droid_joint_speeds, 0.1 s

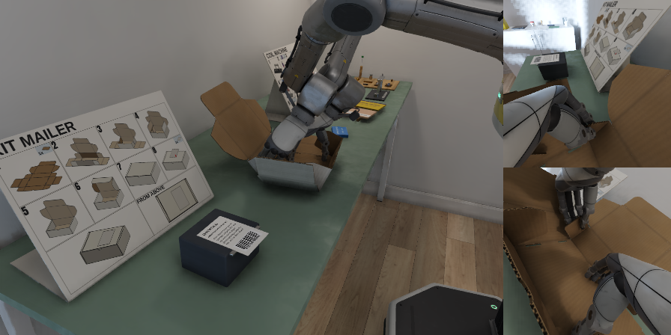R joints 98 40 -113 105 -136 39 -89, 589 -49 797, 1 0 -100, 91 42 1, 89, tips 10 -3 133, 26 101 136, 7 103 134, -11 104 131. L joints 104 32 -117 89 -107 68 -1, 677 113 849, 47 -23 -85, -14 -97 19, 0, tips 17 -41 134, 25 -55 136, 7 -56 135, -12 -54 132. Torso joints 660. Base. Camera 405 978 1282, 30 -84 -45, -94 -33 0

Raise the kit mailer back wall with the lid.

[0.00, 0.00, 0.00, 0.00, 0.00, 0.00, 0.00, 0.17, 0.000, 0.000, 0.000, 0.000, 0.000, 0.000, 0.000, 0.000, 0.000, 0.000, 0.000, 0.000, 0.04, 0.06, -0.05, 0.39, -0.23, -0.02, 0.27, 1.00, 0.000, 0.020, 0.010, 0.001, -0.010, 0.005, 0.000, 0.000, 0.000, 0.000, 0.000, 0.000, 0.000, 0.000, 0.000, 0.00]
